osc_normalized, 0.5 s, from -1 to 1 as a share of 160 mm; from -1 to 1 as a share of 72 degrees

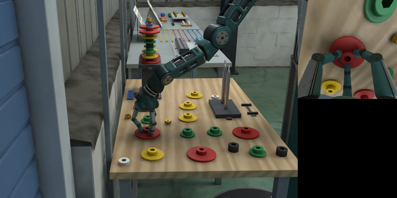R 508 225 29, -1 0 -100, -97 -23 0, 33, tips 0 -24 152, 22 13 152, -22 13 152. Base. Camera 168 1511 650, 23 -91 -35, -97 -25 -1

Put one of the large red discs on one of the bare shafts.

[-0.122, -0.298, 0.501, 0.000, -0.002, -0.064, 0.75, 0.000, 0.000, 0.000, 0.000, 0.000, 0.000, 0.000, 0.000, 0.000, 0.000, 0.000, 0.000]
